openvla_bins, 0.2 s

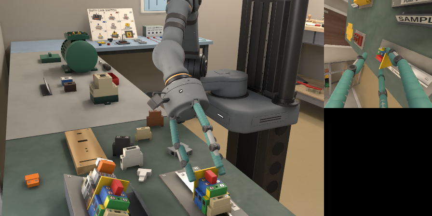R 99 126 672, 28 85 -44, -93 35 10, 67. Base. Camera 437, 1 -94 -35

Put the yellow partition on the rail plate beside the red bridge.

128 136 130 130 127 130 108 128 128 128
